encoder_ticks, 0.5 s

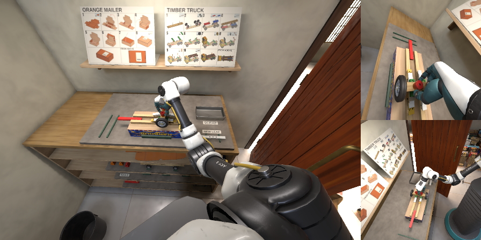R joints 34 12 95 26 -95 -17, 570 -255 188, 0 0 -100, 91 41 0, 16, tips 16 25 124, 15 68 125, 7 44 66, -10 40 59, -22 39 54. Torso joints 445. Base. Head -33 46. Camera 60 -48 689, 59 -37 -72, -54 -84 0
2439,2179,3131,2343,971,1849,16,16,25,124,15,68,125,7,44,66,-10,40,59,-22,39,54,445,0,0,2048,1678,2570

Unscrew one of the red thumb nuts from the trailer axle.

2450,1975,3040,1709,988,2435,17,16,24,124,15,69,125,6,44,72,-10,40,63,-21,38,56,445,0,0,2048,1679,2570
